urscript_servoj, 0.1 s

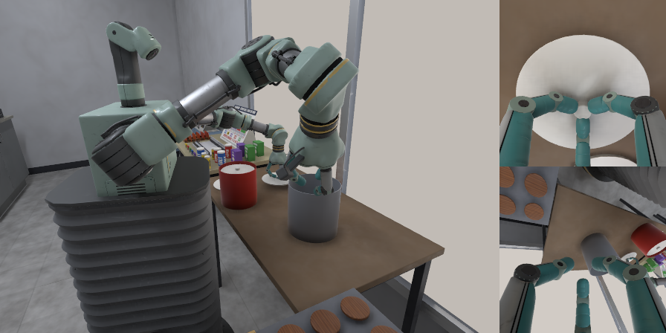R joints 121 -16 99 109 19 140 -57, 429 -309 365, 17 47 -87, -14 88 45, 28, tips 0 -22 146, 19 11 147, -19 11 147. L joints 82 50 -106 56 -105 81 -103, 561 486 37, 0 0 -100, 9 -100 0, 16, tips 0 16 132, 13 -8 132, -15 -8 132. Torso joints 355. Base. Camera 229 -796 589, 13 93 -34, 99 -15 -3
servoj([2.1179, -0.2741, 1.7315, 1.9087, 0.3294, 2.4365, -0.9971]) # right
rq_move(205) # right
set_thumb([0.000, -0.022, 0.146]) # right
set_index([0.019, 0.011, 0.147]) # right
set_middle([-0.019, 0.011, 0.147]) # right
servoj([1.4307, 0.8711, -1.8566, 0.9765, -1.8276, 1.4081, -1.7937]) # left
rq_move(226) # left
set_thumb([0.000, 0.016, 0.132]) # left
set_index([0.013, -0.008, 0.132]) # left
set_middle([-0.015, -0.008, 0.132]) # left
set_torso([0.355])
set_base([0.000, 0.000, 0.0000])

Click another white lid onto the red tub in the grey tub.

rq_move(204) # right
servoj([1.5868, 0.9655, -1.8977, 1.1978, -1.8927, 1.5206, -1.7841]) # left
rq_move(253) # left
set_thumb([0.000, 0.001, 0.121]) # left
set_index([-0.007, 0.004, 0.114]) # left
set_middle([0.005, 0.003, 0.116]) # left
